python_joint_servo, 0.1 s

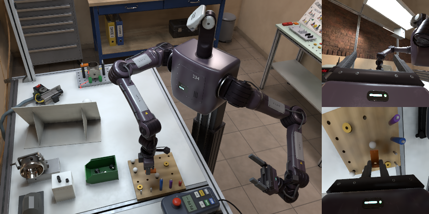R joints 98 2 -119 88 -61 8 -144, 437 35 95, 0 0 -100, 63 77 0, 21. L joints 121 140 -133 96 -40 101 -147, 250 446 318, 45 -69 57, -84 -55 0, 110. Torso joints 861. Base. Camera 1070 684 1282, -56 -51 -65, -70 72 3
right.servo_j([1.706, 0.027, -2.082, 1.543, -1.065, 0.143, -2.507])
right.gripper.move(0.021)
left.servo_j([2.104, 2.444, -2.321, 1.675, -0.705, 1.766, -2.564])
left.gripper.move(0.110)
torso.move(0.861)
base.move(0.000, 0.000, 0.000)

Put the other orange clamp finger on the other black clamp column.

right.servo_j([1.745, 0.221, -2.087, 1.732, -1.074, 0.090, -2.431])
right.gripper.move(0.012)
left.servo_j([2.105, 2.444, -2.321, 1.673, -0.706, 1.765, -2.564])
